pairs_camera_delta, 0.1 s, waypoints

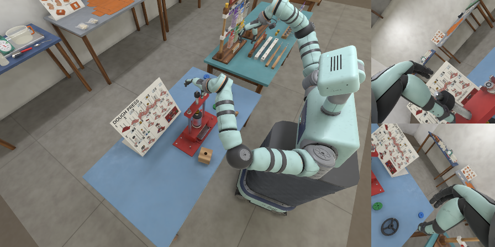R 333 -451 948, 5 55 83, -94 -26 23, 46, tips 12 10 105, 18 68 105, 3 69 105. L 44 -166 874, -22 35 91, 74 67 -8, 81, tips 13 12 103, 18 -88 104, 3 -88 105. Base. Camera 1019, -5 -55 -83

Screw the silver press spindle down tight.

R: position x=+0 y=+0 z=+1 rotation rx=+0.3 ry=-0.4 rz=-0.1 grip=+1 thumb thumb_x=+0 thumb_y=+0 thumb_z=+0 index index_x=+0 index_y=+0 index_z=+0 middle middle_x=+0 middle_y=+0 middle_z=+1 | L: position x=-4 y=-3 z=-1 rotation rx=+2.8 ry=-4.5 rz=-2.0 thumb thumb_x=+0 thumb_y=+0 thumb_z=+0 index index_x=+0 index_y=-1 index_z=+0 middle middle_x=+0 middle_y=-1 middle_z=+0 | base forward=+0 left=+0 turn_left=+0.0
